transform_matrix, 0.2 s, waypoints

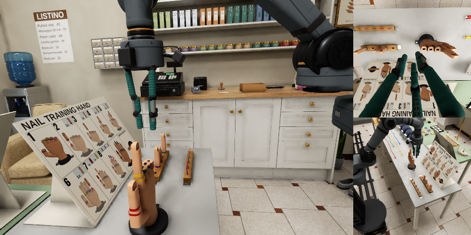R 626 113 991, 0 0 -100, -78 63 1, 29. Base. Camera 409 575 1127, 28 -93 -24, -96 -28 -4
matrix: -0.629 -0.777 -0.005 0.626 -0.777 0.629 0.003 0.113 0.001 0.006 -1.000 0.991; gripper: 0.029
base: 0.000 0.000 0.000

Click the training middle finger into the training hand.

matrix: -0.594 -0.805 -0.004 0.639 -0.805 0.594 0.003 0.061 0.000 0.005 -1.000 0.975
